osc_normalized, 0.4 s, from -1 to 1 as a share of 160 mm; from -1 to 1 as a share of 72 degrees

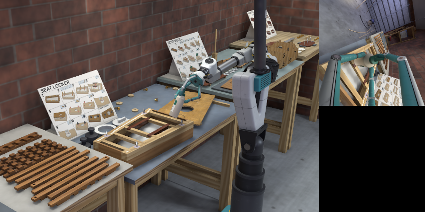R 377 62 230, 1 94 -34, 79 20 58, 40, tips 0 -30 199, 15 9 197, -28 14 199. Base. Camera -669 1716 971, 54 -76 -37, -81 -58 1

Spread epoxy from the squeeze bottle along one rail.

[0.180, -0.039, 0.033, -0.030, 0.014, -0.007, 0.72, 0.000, 0.000, 0.000, 0.000, 0.000, 0.000, 0.005, 0.009, 0.001, 0.000, 0.000, 0.000]
